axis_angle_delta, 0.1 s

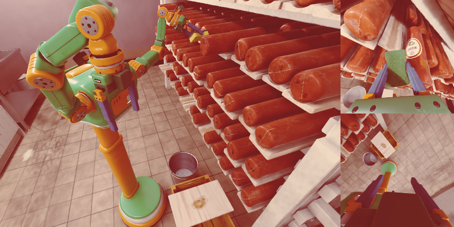R 336 -180 1332, 0 0 -100, 0 -100 0, 80. L 267 538 1349, 77 34 -54, 64 -41 65, 47. Camera 626 -418 1617, -41 66 -63, 88 48 -7

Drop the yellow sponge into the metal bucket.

right position: 0.1 -0.1 0.0
left position: -1.9 1.0 -1.9; rotation: -0.90 0.26 0.34 6.0; gripper: 4.5
